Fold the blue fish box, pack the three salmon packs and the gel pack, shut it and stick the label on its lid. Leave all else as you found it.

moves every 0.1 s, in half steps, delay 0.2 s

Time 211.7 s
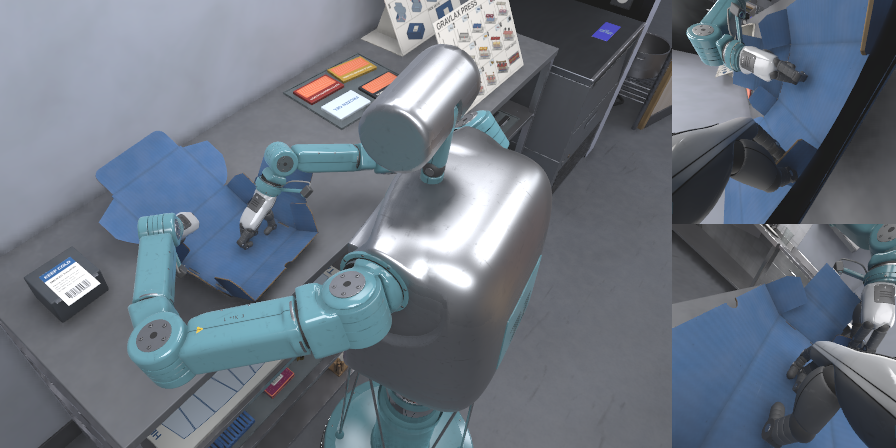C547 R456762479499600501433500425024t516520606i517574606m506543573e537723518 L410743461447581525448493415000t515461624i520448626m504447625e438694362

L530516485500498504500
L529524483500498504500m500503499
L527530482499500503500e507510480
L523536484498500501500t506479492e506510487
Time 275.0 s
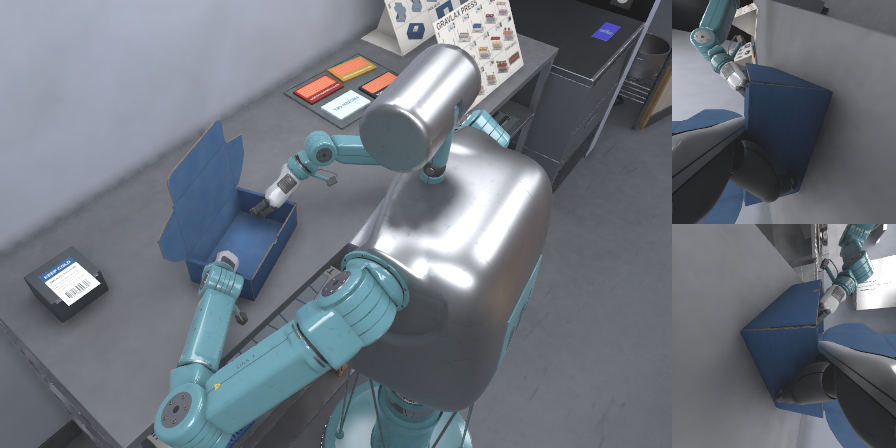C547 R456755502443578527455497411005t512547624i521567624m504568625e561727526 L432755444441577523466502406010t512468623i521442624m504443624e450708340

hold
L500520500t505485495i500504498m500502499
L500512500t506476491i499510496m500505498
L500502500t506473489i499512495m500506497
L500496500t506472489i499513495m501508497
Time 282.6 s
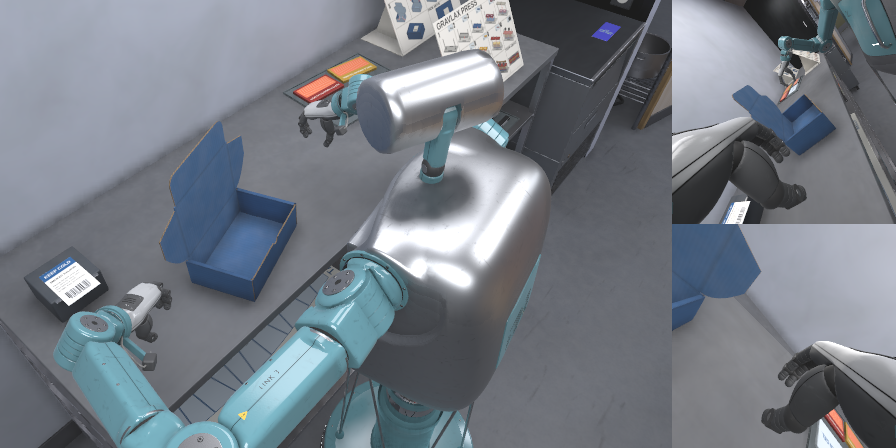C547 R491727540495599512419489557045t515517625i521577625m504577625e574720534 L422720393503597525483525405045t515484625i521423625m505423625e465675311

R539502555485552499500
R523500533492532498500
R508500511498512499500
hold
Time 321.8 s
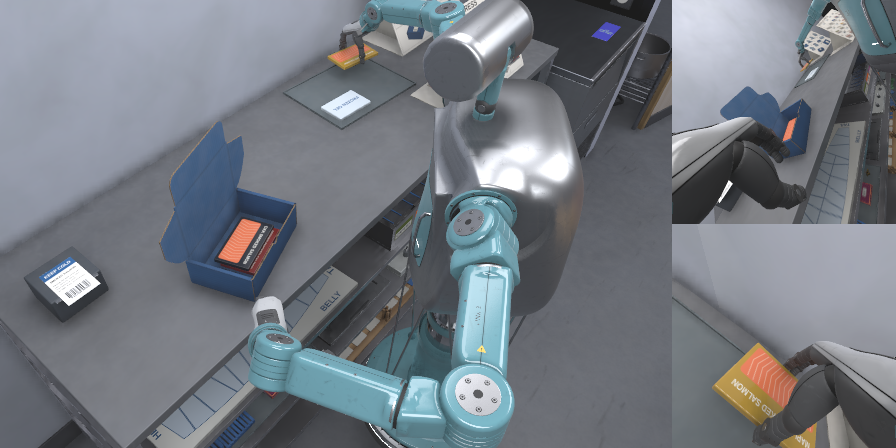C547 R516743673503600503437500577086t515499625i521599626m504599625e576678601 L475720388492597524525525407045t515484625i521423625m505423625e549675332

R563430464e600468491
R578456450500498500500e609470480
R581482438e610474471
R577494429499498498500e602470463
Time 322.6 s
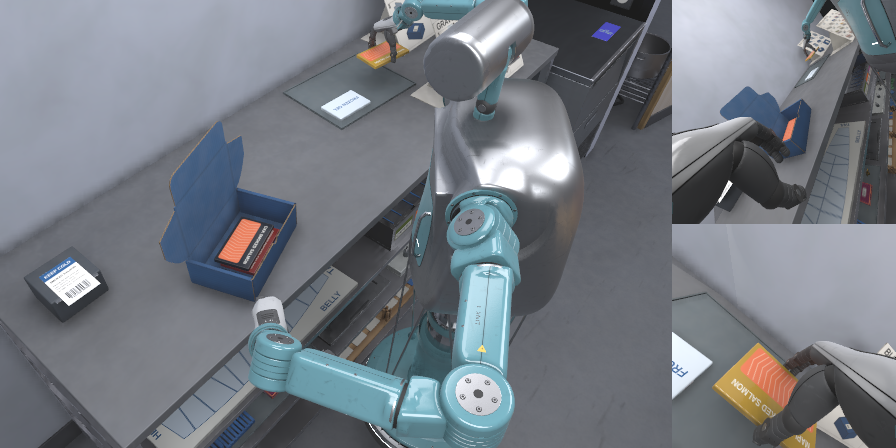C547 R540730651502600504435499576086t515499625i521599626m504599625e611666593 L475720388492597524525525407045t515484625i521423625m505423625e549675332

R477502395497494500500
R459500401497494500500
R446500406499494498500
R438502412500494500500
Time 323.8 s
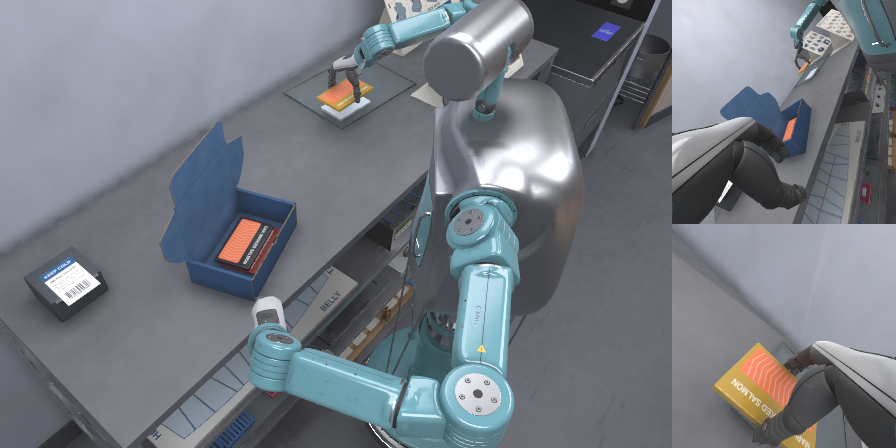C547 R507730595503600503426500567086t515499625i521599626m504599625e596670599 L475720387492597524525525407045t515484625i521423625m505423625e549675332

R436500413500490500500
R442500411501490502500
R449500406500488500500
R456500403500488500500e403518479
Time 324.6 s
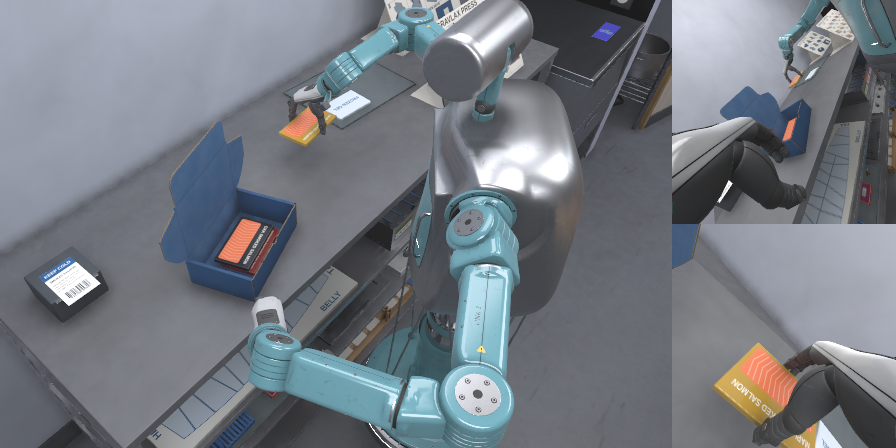C547 R483730556502600503416500554086t515499625i521599626m504599625e554681597 L475720387492597524525525407045t515484625i521423625m505423625e549675332

R486500393500488500500e416512450
R489498394500488500500
R486500393500488500500
R479500394497490500500
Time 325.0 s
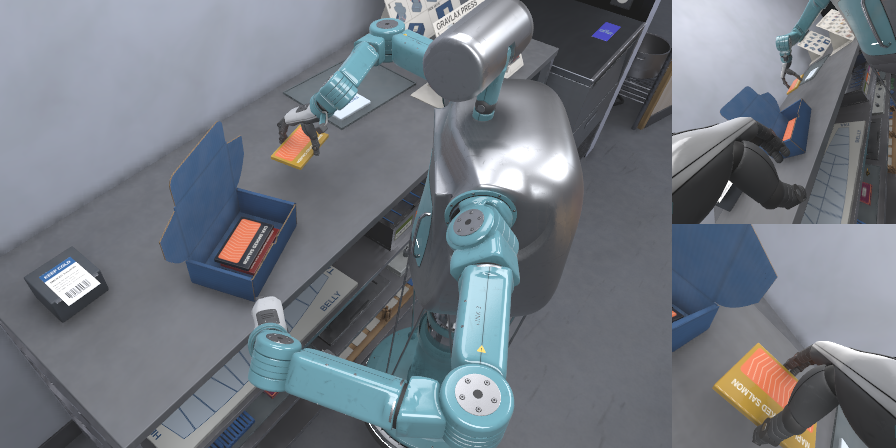C547 R479731536502600504411500547086t515499625i521599626m504599625e535684587 L475720388492597524526525407045t515484625i521423625m505423625e549675332

R470500398497492500500
R462500401500492500500e436502416
R458500402500492500500e442498411
R455500402498494501500e451498409
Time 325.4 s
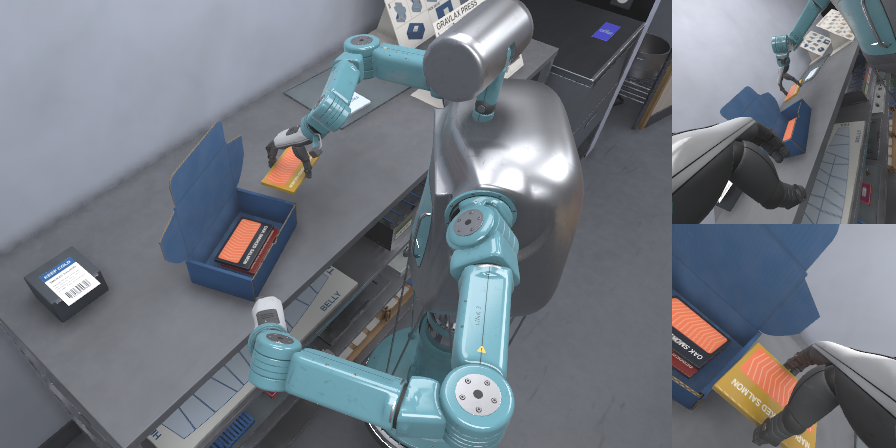C547 R475731513502600503408500540086t515499625i521599626m504599625e519687572 L475720387492597524526525407045t515484625i521423625m505423625e549675332

R452500404498494501500e460498408
R450502405500494503500e466498406
R449504406500494503500e472496404
R449506411500496500500
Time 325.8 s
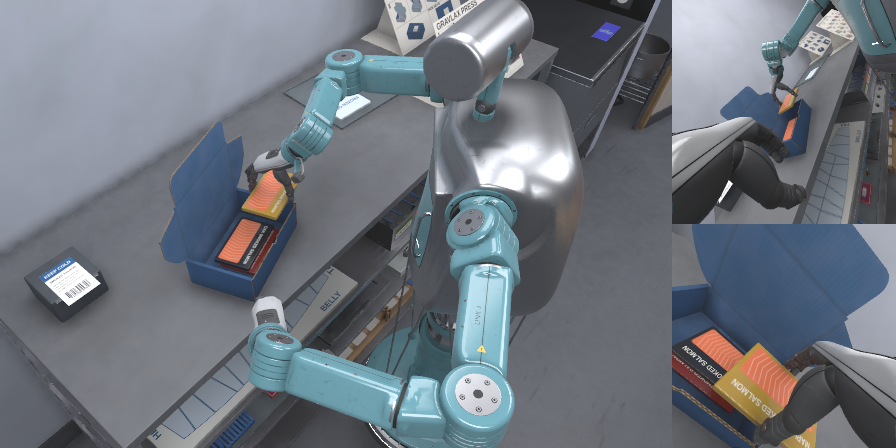C547 R465731492502600503406501535086t515499625i521599626m504599625e508686552 L475720387492597524525525407045t515484625i521423625m505423625e549675332

R456518433500496500500
R466530458
R483524483
R495510496
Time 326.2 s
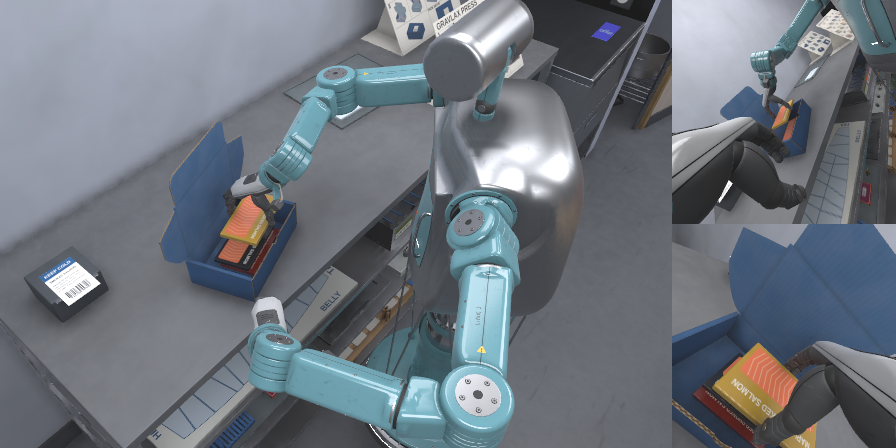C547 R454734472502600504405500532086t515499625i521599626m504599625e503686532 L475720387492597524525525407045t515484625i521423625m505423625e549675332

hold
hold
hold
hold
R495528504500500503500
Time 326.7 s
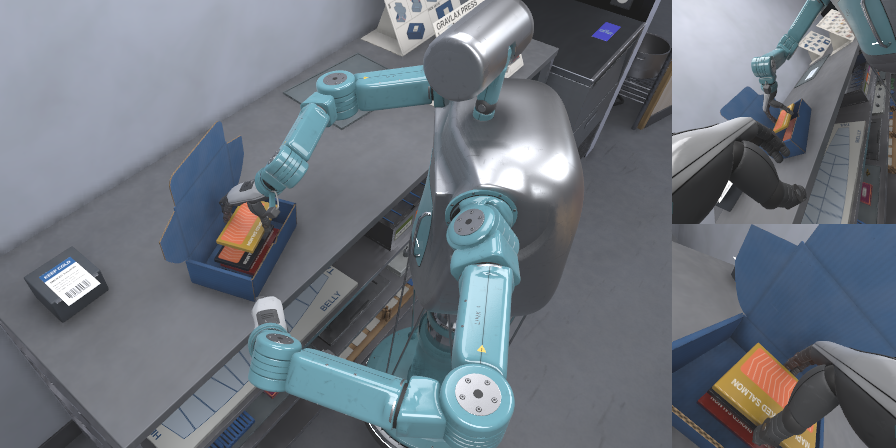C547 R452736471501600504405500532086t515499625i521599626m504599625e503688529 L475720387492597524525525407045t515484625i521423625m505423625e549675332

R491556504
R494560502
R497546500
R500534500
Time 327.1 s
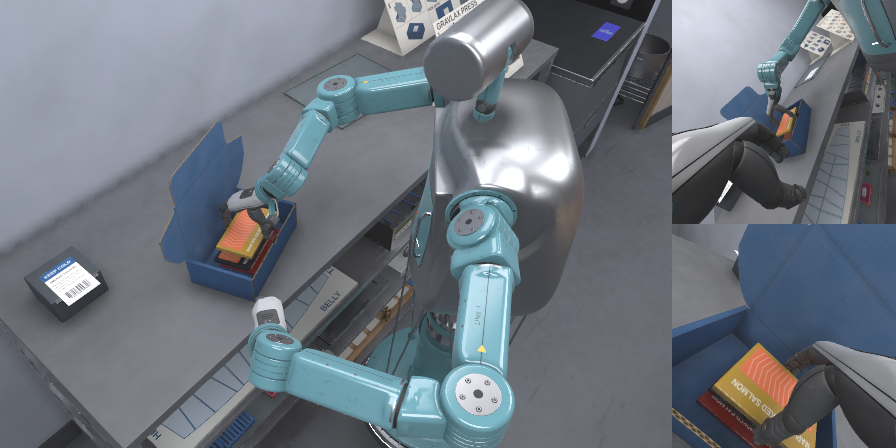C547 R451744471500600504405499532086t515499625i521599626m504599625e504691530 L475720387492597524526525407045t515484625i521423625m505423625e549675332

R502524499e502506499
R500512500
hold
hold
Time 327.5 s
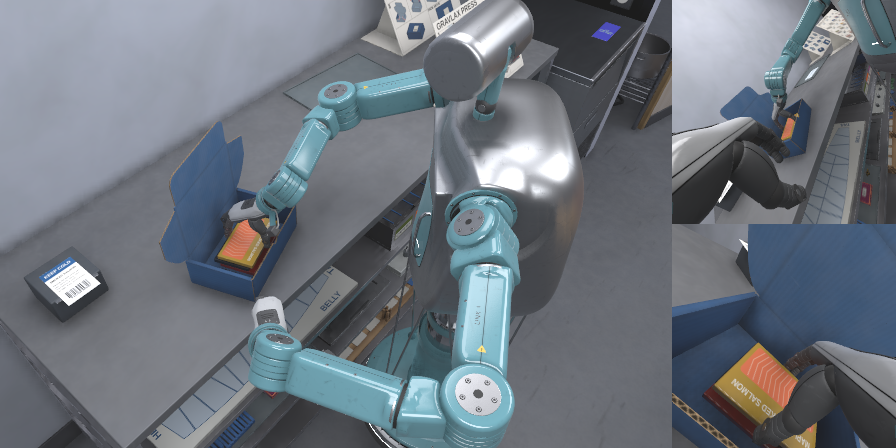C547 R451751471500600504405499532086t515499625i521599626m504599625e505695529 L475720387492597524525525407045t515484625i521423625m505423625e549675332

Rt500511501i500493501m500495501
Rt500504500i500498500m500498500
Rt500499500i500501500m500501500
Rt500499500i500502500m500502500
Rt500499501i500502500m500502500
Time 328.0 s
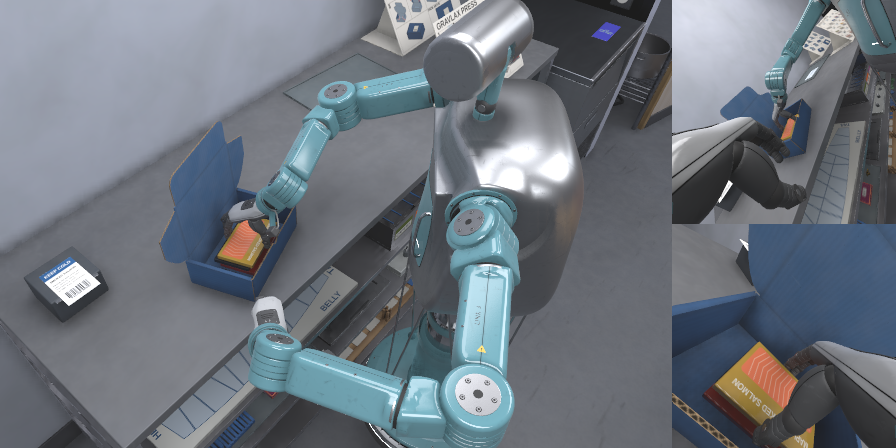C547 R451751471500600503405499532087t515498625i521599626m504599625e505695529 L475720387492597524525525407045t515484625i521423625m505423625e549675332

Rt500498501i500502500m500503500
Rt500495499i500503499m500505500
Rt500494499i500503499
hold
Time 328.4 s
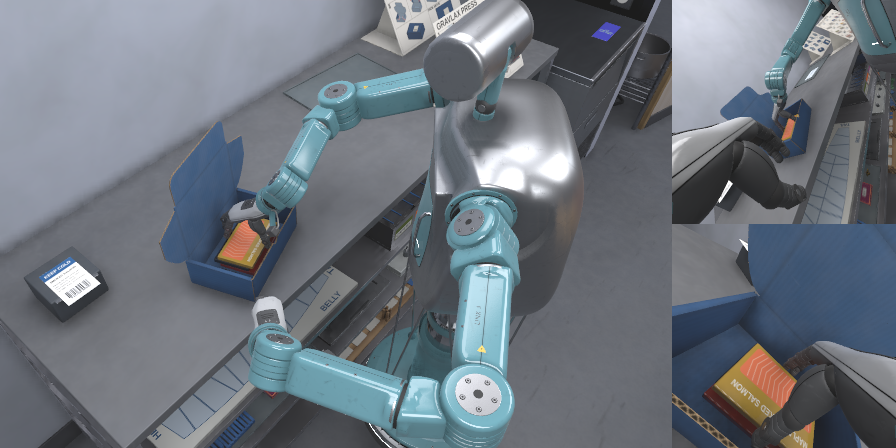C547 R451751471500600503405499532091t515496625i521602626m504602625e505695529 L475720387492597524525525407045t515484625i521423625m505423625e549675332

Rt500496499
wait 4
R500498500
R500478500
R500454500
R502430503
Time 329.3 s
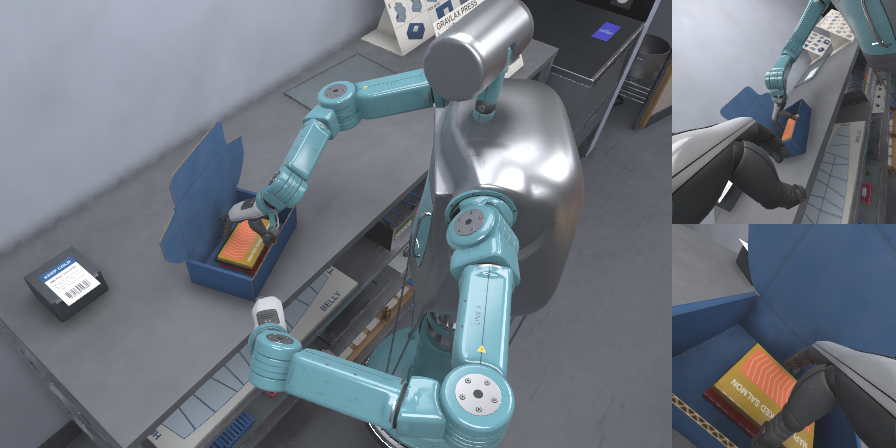C547 R451751471500600503405499532096t515488623i521605625m504606625e505695529 L475720387492597524525525407045t515484625i521423625m505423625e549675332

R505416511
R518428539498502501500e497464547
R532452568498504501500e507476577
R542476588497506500500e517492594
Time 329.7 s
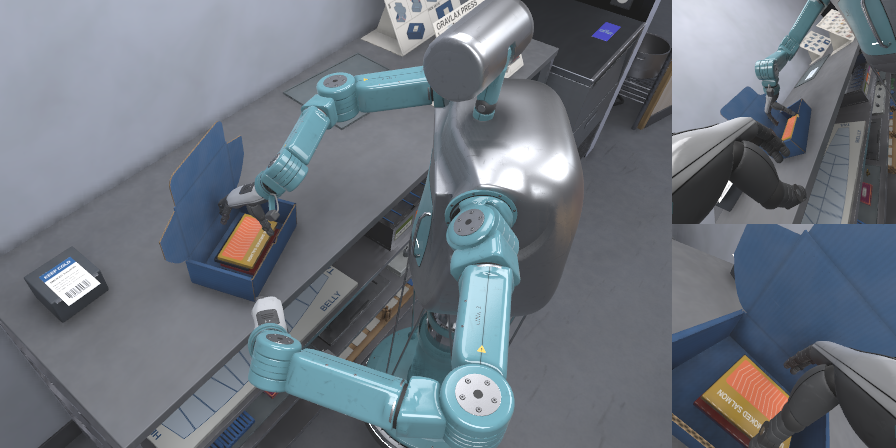C547 R452737472500600503405499532096t515488623i521605625m504606625e503689531 L475720387492597524525525407045t515484625i521423625m505423625e549675332

R546494593497504500500e528502599
R545502596497504500500e537506597
R544502597497506500500e544502597
R542502598499506498500
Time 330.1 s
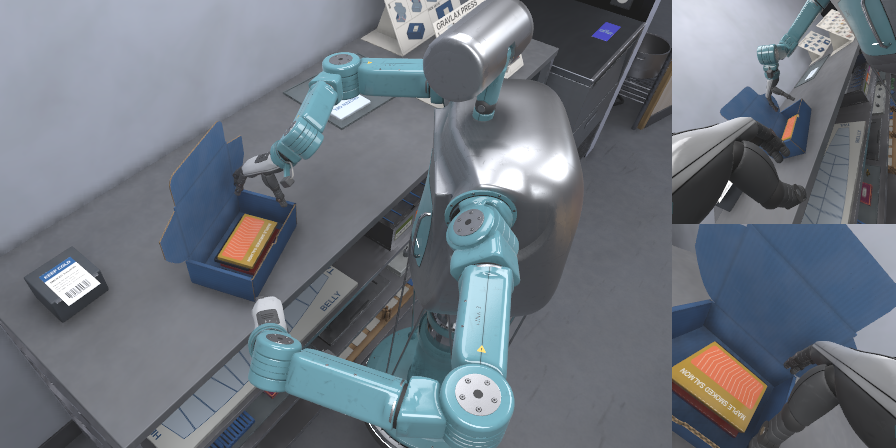C547 R459730487499600501406498534096t515488623i521605625m504606625e507686550 L475720388492597524525525407045t515484625i521423625m505423625e549675332

R539502598500506500500
R537502597502506499500
R533502600502508499500
R529502600500510500500e572490571
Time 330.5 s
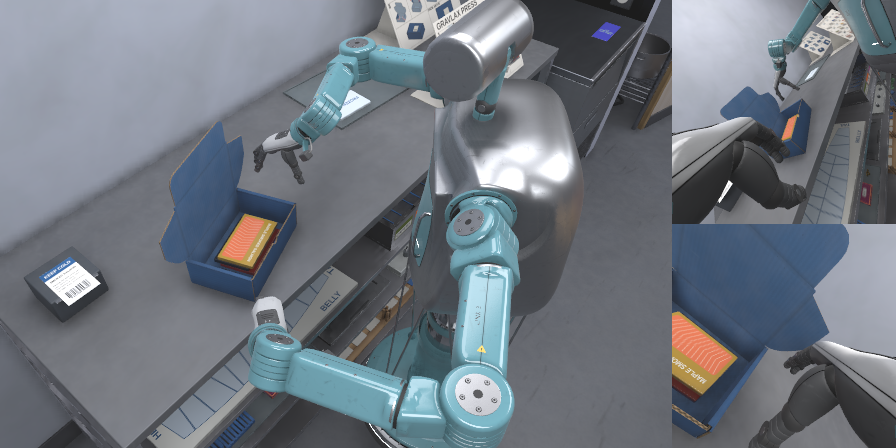C547 R469730510498600500408498538096t515488623i521605625m504606625e518687570 L475720387492597524525525407045t515484625i521423625m505423625e549675332

R527500601500510500500e577482568
R525500601500510497500
R523500602500512497500
R525500601500514500500
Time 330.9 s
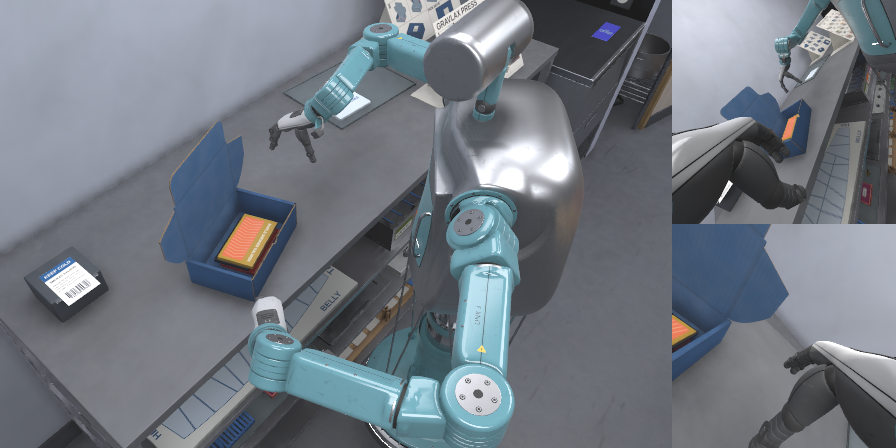C547 R475731529498600500410498543096t515488623i521605625m504606625e533685586 L475720387492597524525525407045t515484625i521423625m505423625e549675332

R529500600500514500500
R533502600500512500500
R535500598500512500500
R538500596502512499500
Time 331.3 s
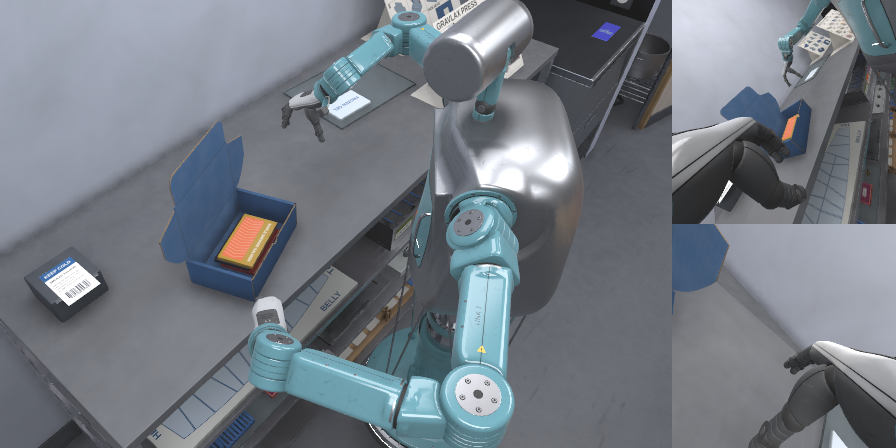C547 R481731554499600500415499553096t515488623i521605625m504606625e552682596 L475720387492597524525525407045t515484625i521423625m505423625e549675332

R541500596502512499500
R544502594500510500500
R547500594500510500500
R549500593500510500500
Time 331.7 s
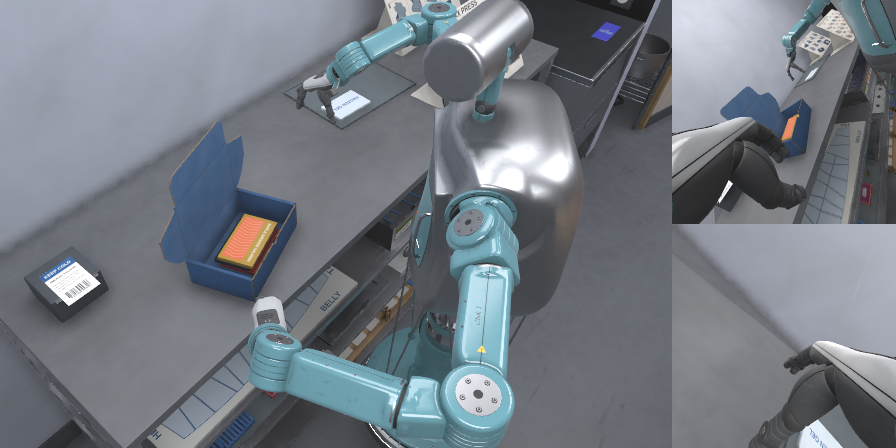C547 R490731575499600500420499560096t515488623i521605625m504606625e571677601 L475720387492597524525525407045t515484625i521423625m505423625e549675332

R549504593500510500500
R544508594500508500500e565484490
R540514595500508500500e547492490
R533530590500508500500
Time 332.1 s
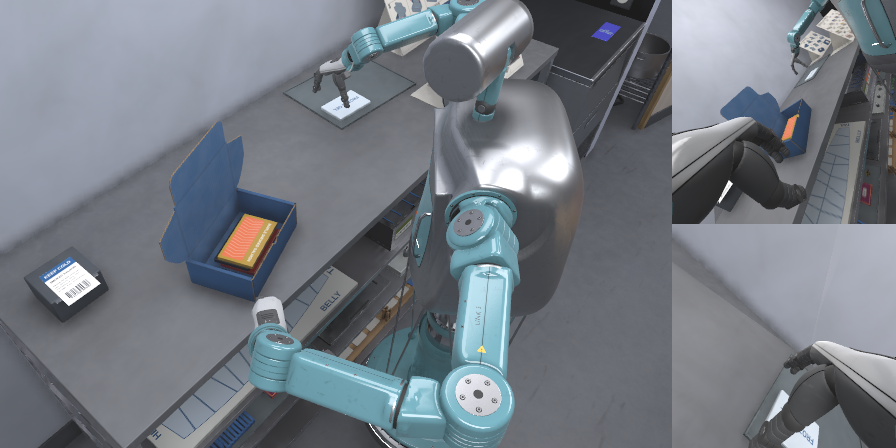C547 R500731595499600500424499566096t515488623i521605625m504606625e589672600 L475720387492597524525525407045t515484625i521423625m505423625e549675332

R530544582
R525550568503502500500
R519544550
R512528526
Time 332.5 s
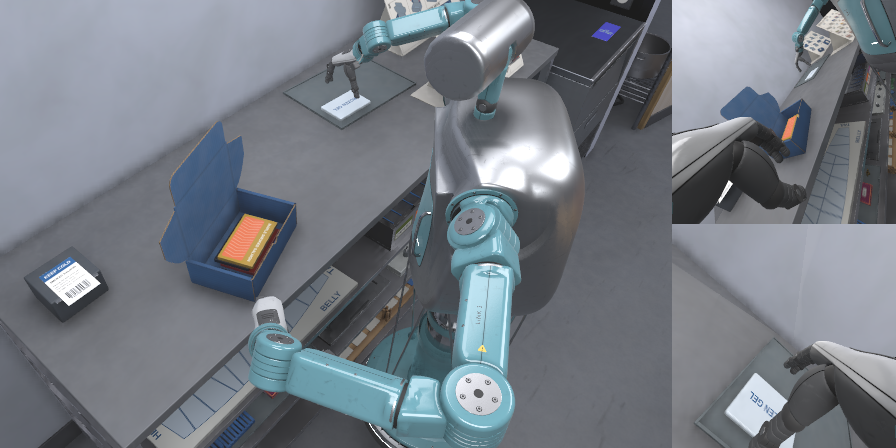C547 R507736613499600500428500569096t515488623i521605625m504606625e597670598 L475720387492597524525525407045t515484625i521423625m505423625e549675332

R503510508
hold
hold
hold
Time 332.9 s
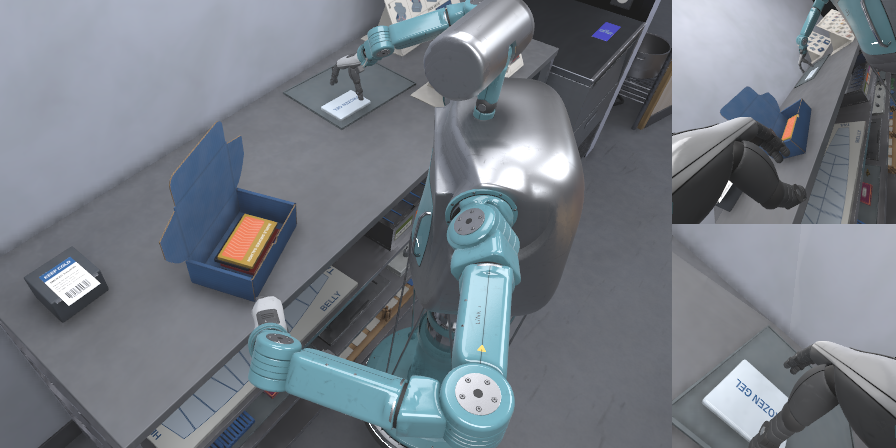C547 R511744622499600501428499569096t515488623i521605625m504606625e597670598 L475720388492597524525525407045t515484625i521423625m505423625e549675332

hold
R499524498t500501500i500499500m500499500
R499550498
R500554497
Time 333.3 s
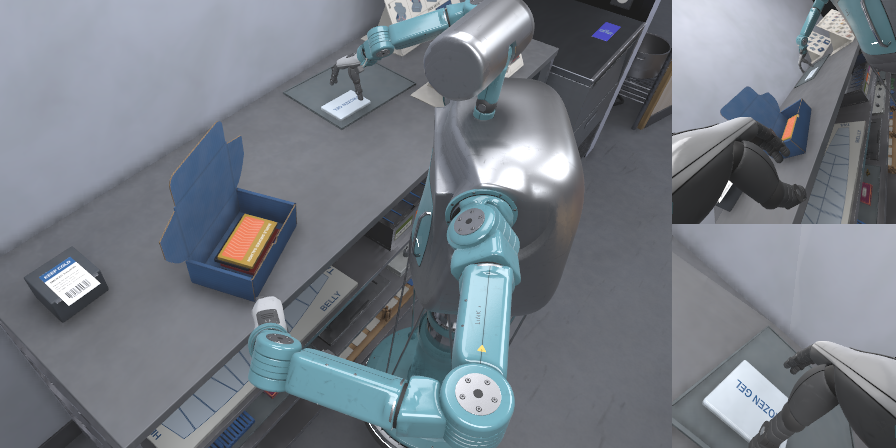C547 R510744622499600501428498569096t515489623i521605625m504606625e597670598 L475720387492597524525525407045t515484625i521423625m505423625e549675332

R502544499
R500532500
R500524500499500498500
R500514500
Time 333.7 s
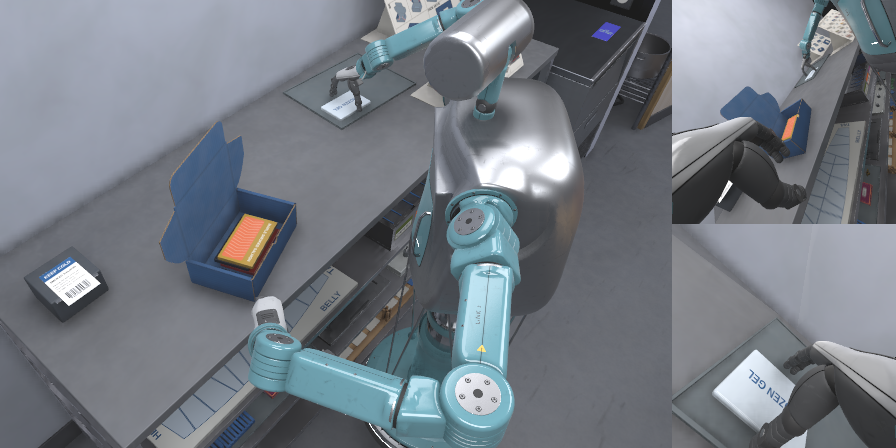C547 R510754621499600501428499569096t515490623i521604625m504605625e593672599 L475720387492597524525525407045t515484625i521423625m505423625e549675332

hold
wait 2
R500502500500500500500m500499500
Rt500510501i500492501m500494500
Rt500515501i500486501m500488500
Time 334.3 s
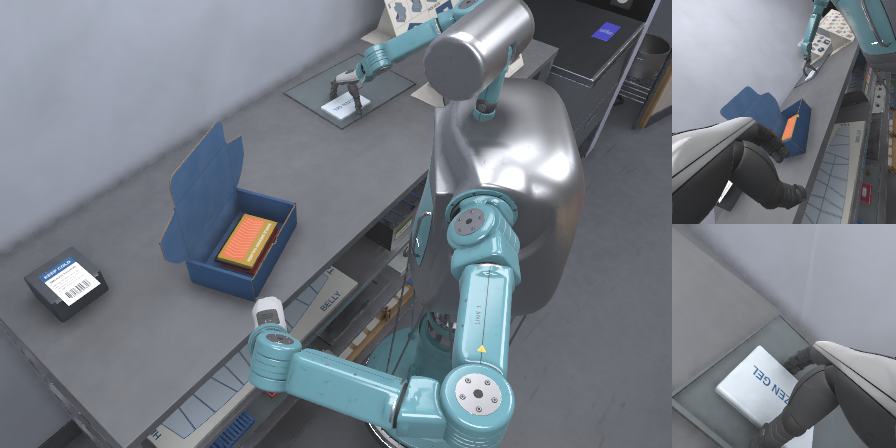C547 R510757621499600500428499569096t515490623i521604625m504605625e592672600 L475720387492597524525525407045t515484625i521423625m505423625e549675332

Rt500514501i500486501m500487501
Rt500500501i500501500m500487500
Rt500507501i500495501m500500501
Rt501515501i500492501m500499500
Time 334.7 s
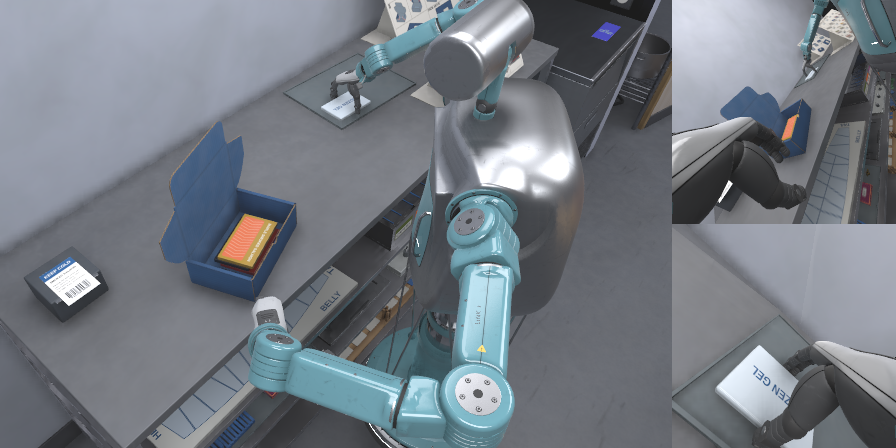C547 R510757621499600501428499569086t515497624i521597625m504599625e592672600 L475720387492597524525525407045t515484625i521423625m505423625e549675332

Rt501522501i500488501m500499500
Rm500497500
Ri499486502m500495501
hold
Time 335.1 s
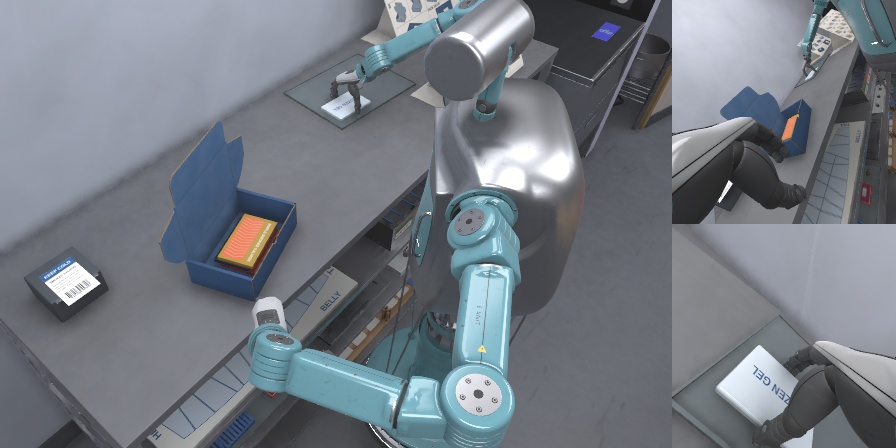C547 R510757621499600501428499569085t515498624i521598625m504599625e592672600 L475720387492597524525525407045t515484625i521423625m505423625e549675332

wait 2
R500498500
R500488500
R500476500
R500464500
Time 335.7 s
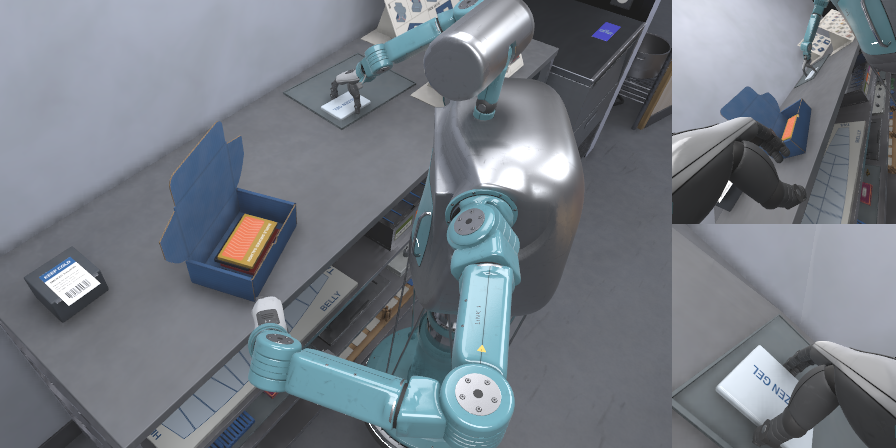C547 R510756621499600500428499569085t515498624i521597625m504598625e592672600 L475720387492597524525525407045t515484625i521423625m505423625e549675332

R498452501
R500442500
R500452500
R500476500
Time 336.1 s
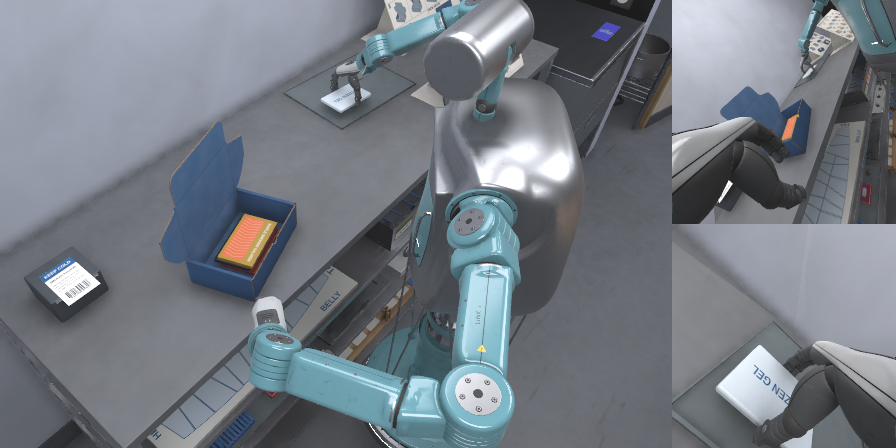C547 R510749621499600500428499569085t515498624i521597625m504598625e595671599 L475720387492597524525525407045t515484625i521423625m505423625e549675332

hold
hold
R500498500
R497478490e506504498
R489442471e515502497
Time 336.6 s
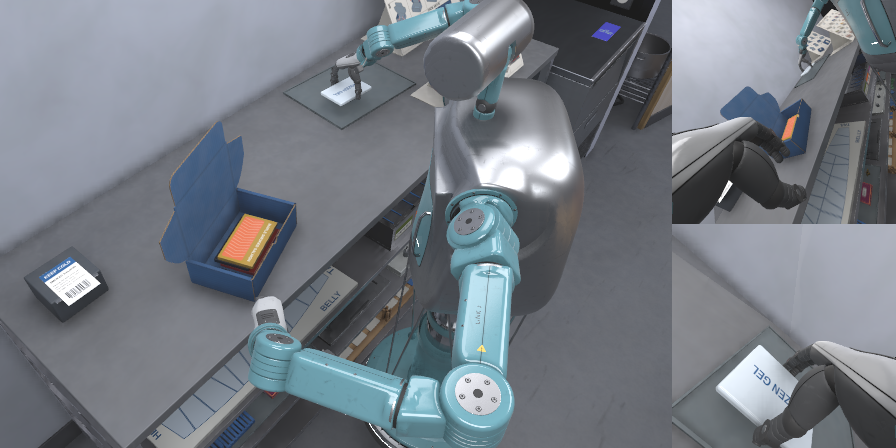C547 R510743621499600500428499569085t515498624i521597625m504598626e597669598 L475720388492597524525525407045t515484625i521423625m505423625e549675332

R479430448500498500500
R472446424500496500500
R465472409500494500500
R461488402500492500500
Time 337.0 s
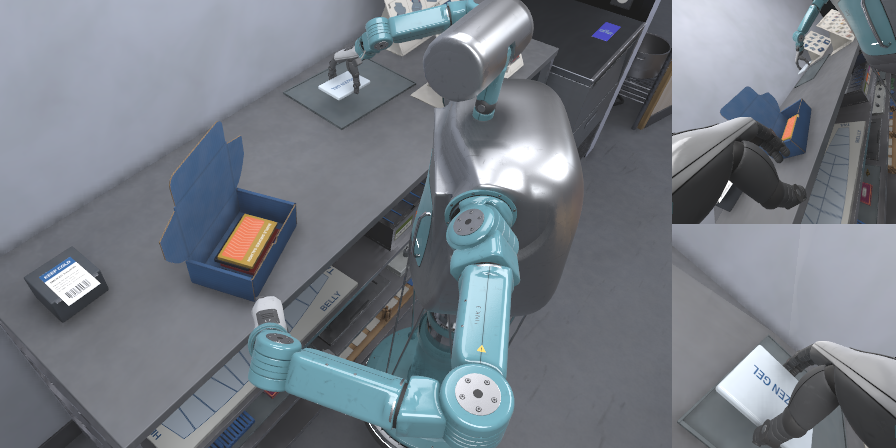C547 R508734615499600500427499569085t515498624i521597625m504598626e598670598 L475720388492597524525525407045t515484625i521423625m505423625e549675332

R455498402500492500500
R452500404500492500500
R450500405500490500500
R452500404499490498500
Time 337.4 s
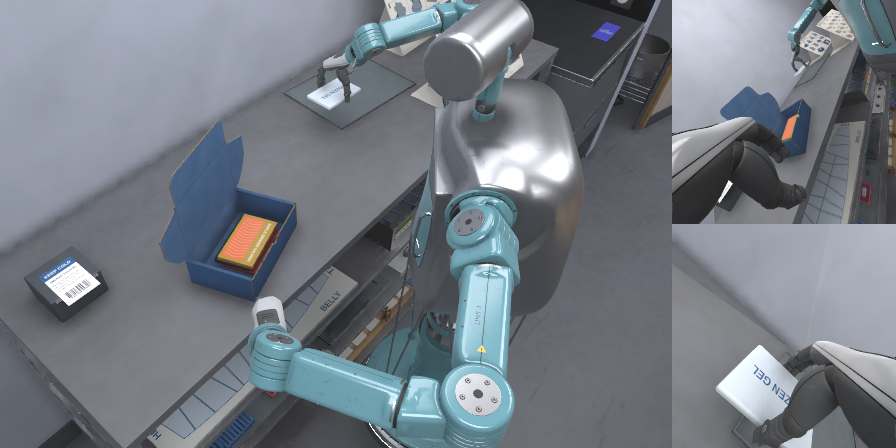C547 R500730595499600501424499565085t515498624i521597625m504598626e589672600 L475720387492597524525525407045t515484625i521423625m505423625e549675332

R452498404497490500500
R455498402498488501500
R458500399500488500500e405520483
R463500398500488500500e404516474
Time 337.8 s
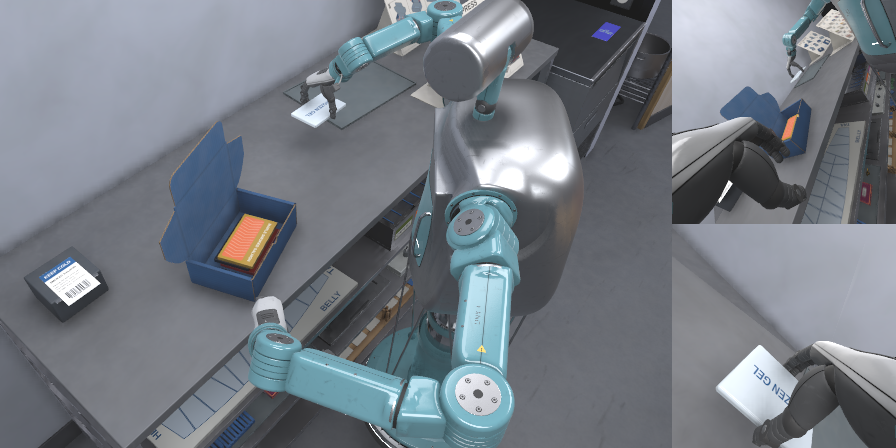C547 R489730574499600500420500560085t515498624i521597625m504598626e570678601 L475720388492597524525525407045t515484625i521423625m505423625e549675332

R465498399500488500500e408516469
R469498396500486500500e409518460
R470498395500486500500e410516455
R473498396498488501500e414514447
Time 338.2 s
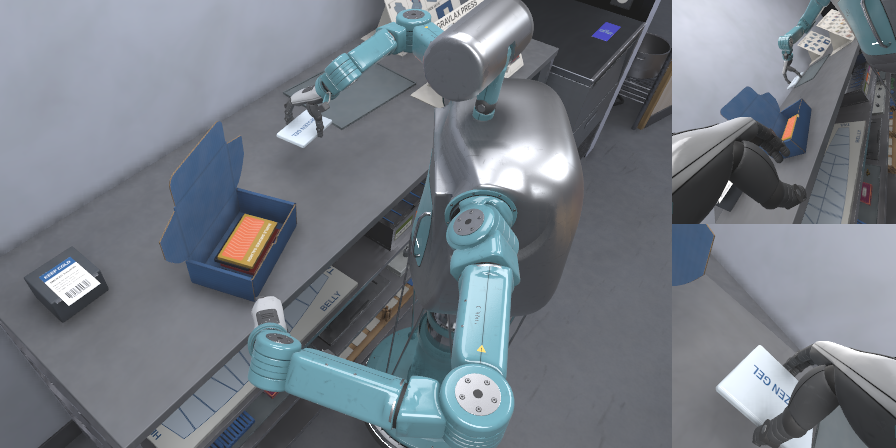C547 R481730555499600500415499553085t515498624i521597625m504598626e550682595 L475720387492597524525525407045t515484625i521423625m505423625e549675332

R476500396498488501500e417512437
R473500396500488500500e420510432
R470500398500490500500e423510422
R467498398498492501500t500518501e430506422
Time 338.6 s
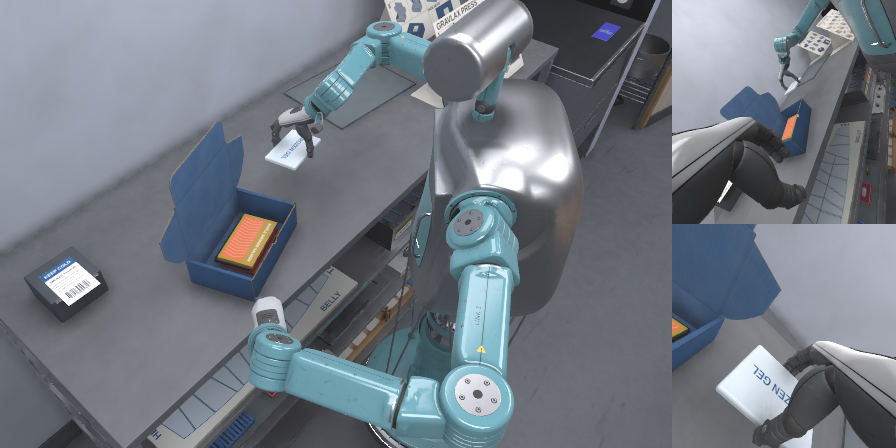C547 R475730529499600500410499544085t515498624i521597625m504598626e531685584 L475720387492597524525525407045t515484625i521423625m505423625e549675332

R463498398498494501500
R461500400500494500500
R461500400500494500500
R461500400
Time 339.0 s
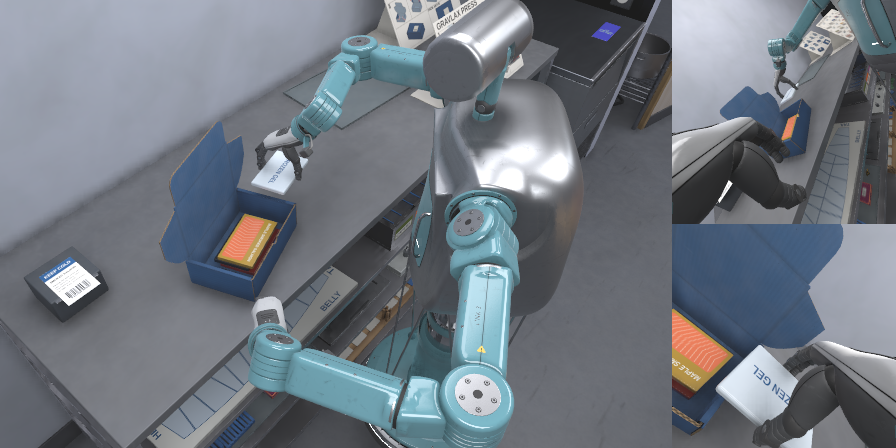C547 R468730510499600500408499538085t515498624i521597625m504598626e515687567 L475720387492597524526525407045t515484625i521423625m505423625e549675332

R459500401500496503500e466494406
R458502402500494503500e472490404
R461512417
R469528441498496501500
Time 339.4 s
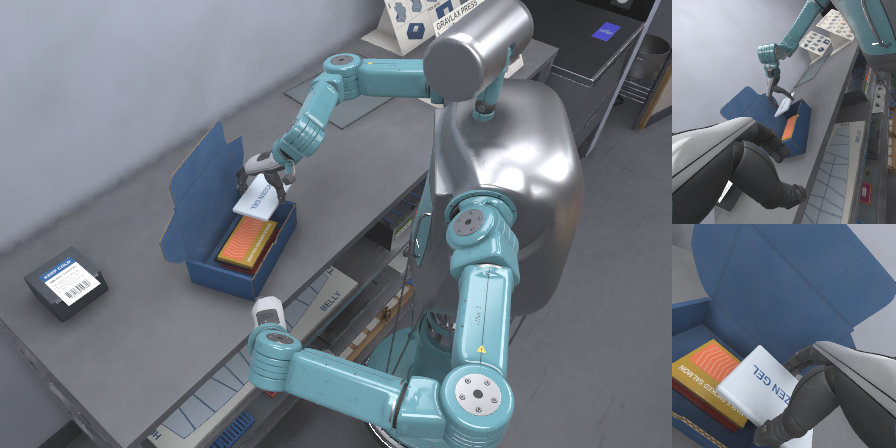C547 R459730485499600500406499535085t515498624i521597625m504598626e506687546 L475720387492597524525525407045t515484625i521423625m505423625e549675332

R479530468
hold
hold
hold
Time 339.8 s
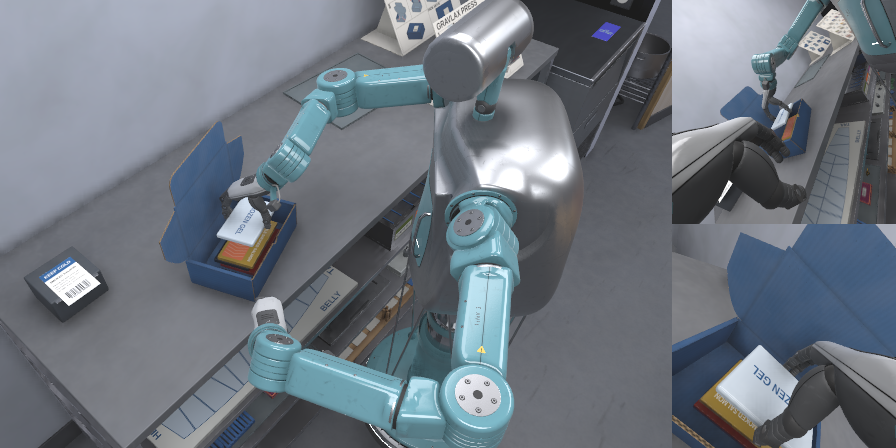C547 R452735472499600500405499532085t515498624i521597625m504598626e503688532 L475720387492597524525525407045t515484625i521423625m505423625e549675332

R500500500
R498514501
R498538501502500499500
R497550502
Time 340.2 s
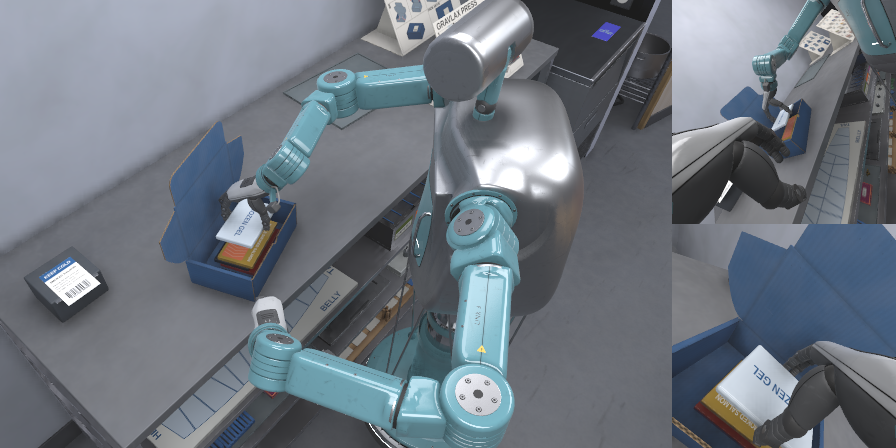C547 R452735471499600500405499532085t515498624i521597625m504598626e503689532 L475720387492597524525525407045t515484625i521423625m505423625e549675332

R498546501
R500534500
R500524500
R502516499e500502497
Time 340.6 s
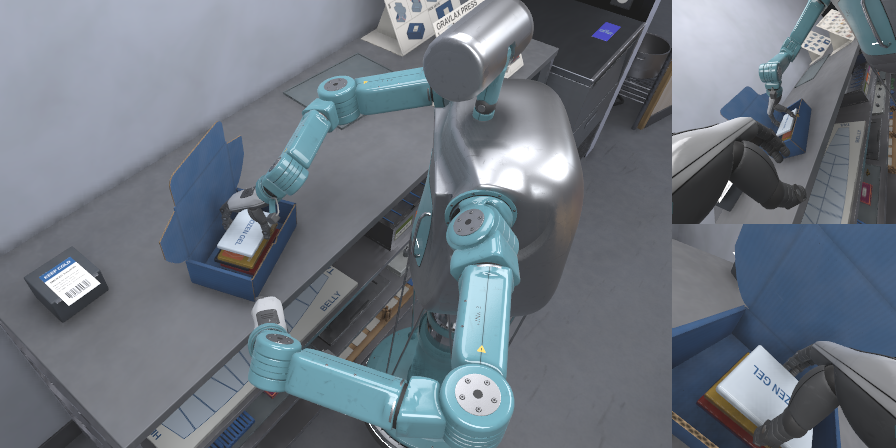C547 R451743472499600500405499532085t515498624i521597625m504598626e504693531 L475720387492597524526525407045t515484625i521423625m505423625e549675332

hold
R500500500
hold
hold
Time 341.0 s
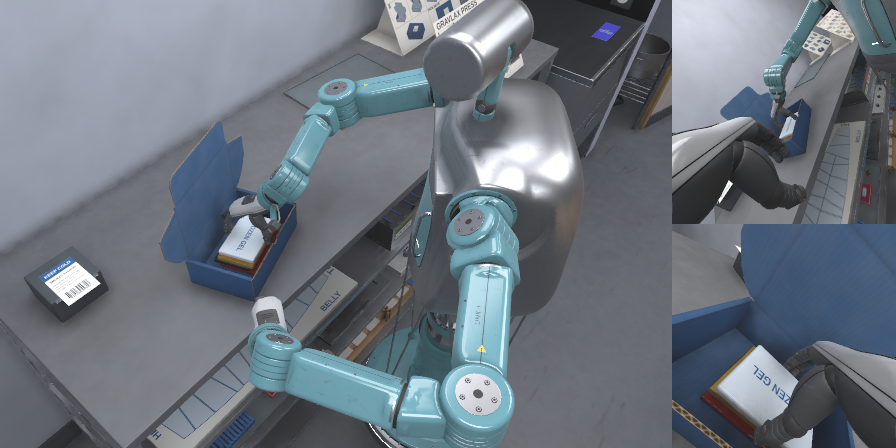C547 R451748472499600500405499532085t515498624i521597625m504598626e505695531 L475720387492597524525525407045t515484625i521423625m505423625e549675332

Rt500509501i500493501m500498500 Lt500504500i500495500m500495500
Rt501500500i500499500m500499500 Lt500509500i500490500m500490500
Rt500499500i500501500m500501500
Rt500499500i500502500m500502500
Rt500499500i500502500m500503500
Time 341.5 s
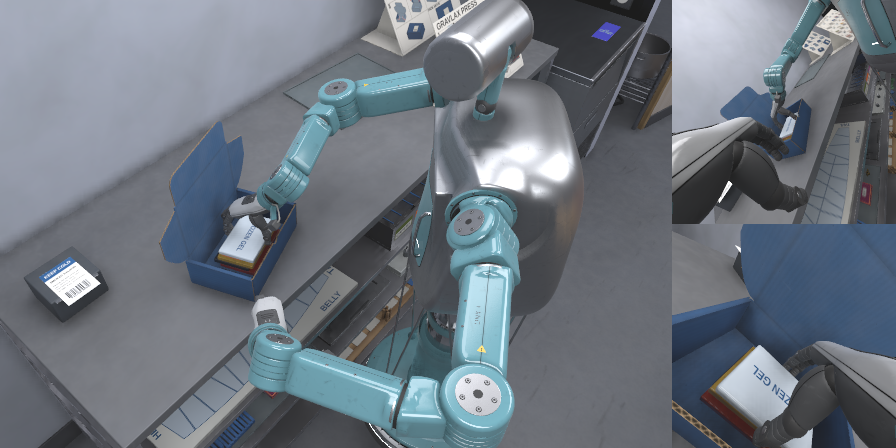C547 R451748472499600500405499532087t515496624i521598625m504599625e505695531 L475720387492597524525525407057t515489625i521417625m505417625e549675332

R500500500t500498500i500503500m500503500
Rt500493499i500506499m500506500
Ri500504499m500504500
hold
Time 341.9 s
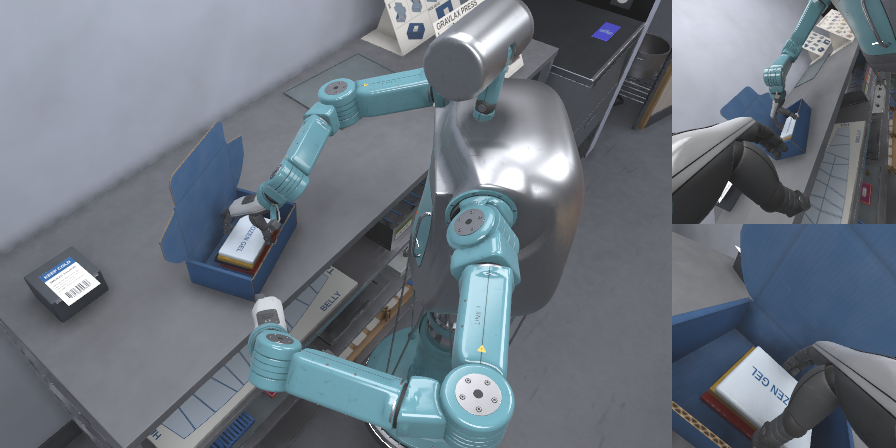C547 R451748472499600500405499532091t515495624i521601625m504601626e505695531 L475720387492597524525525407064t515492625i521414625m504414625e549675332

hold
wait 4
R500488500
R502468499
R504444502
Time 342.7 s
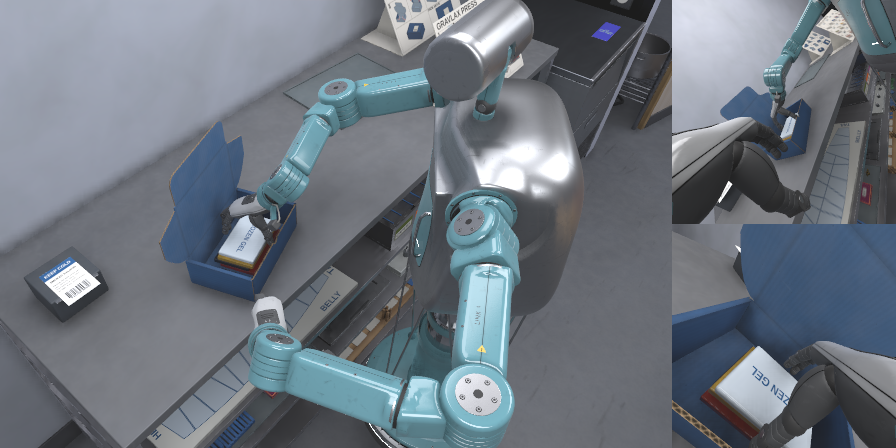C547 R451748472499600500405499532096t515488623i521605624m504605626e505695531 L475720387492597524525525407064t515493625i521414625m504414625e549675332

R506426505502496499500
R514418519504482502500e494456536 L498496514498502501500
R527426540507464502500e504454576 L492490540496506505500
R534440560510450503500 L487486564492508509500
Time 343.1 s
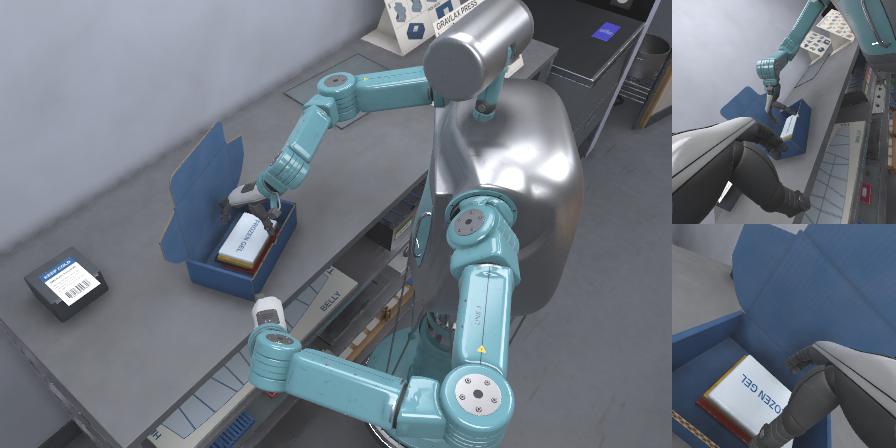C547 R452737472499600501405499531096t515488623i521605624m504605626e504690533 L475720387492597524525525407064t515493625i521414625m504414625e549675332

R537450567511444505500 L485482578490510510500
R538456569511442505500 L483480585490512510500
R535458571511442505500 L483480585490512510500
R528462576511442505500 L483480585491512512500
